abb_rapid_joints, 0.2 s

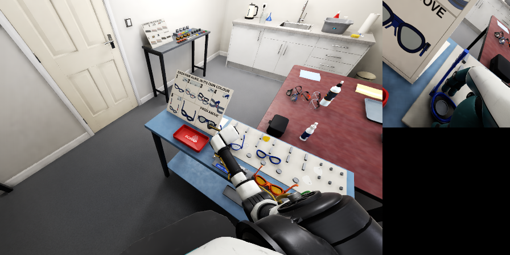R joints 8 18 84 -11 -66 58, 479 -424 22, 9 4 -100, 62 -79 2, 54, tips 15 12 124, 24 81 125, 6 82 125, -10 40 66, -21 39 60. Torso joints 462. Base. Head -23 47. Camera 64 -36 714, 63 -26 -73, -39 -92 0
MoveAbsJ [8.2,18.0,84.5,-10.6,-65.5,57.6], vmax, fine, tool0;
g_MoveTo 54.1;
Set_thumb [15.0,12.3,124.3];
Set_index [23.6,81.2,125.5];
Set_middle [6.4,81.6,125.1];
Set_ring [-9.7,40.3,65.8];
Set_little [-21.3,39.0,59.6];
Set_torso [462.4];
Set_base [0.0,0.0,0.0];
Set_head [-22.9,47.1];

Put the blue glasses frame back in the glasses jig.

MoveAbsJ [8.2,17.9,84.5,-10.6,-65.5,57.6], vmax, fine, tool0;
g_MoveTo 54.3;
Set_thumb [15.2,11.8,124.1];
Set_index [23.6,80.8,125.4];
Set_middle [6.4,81.0,124.9];
Set_ring [-9.9,40.5,65.8];
Set_little [-21.4,38.7,59.0];
Set_base [-0.1,-0.2,0.0];
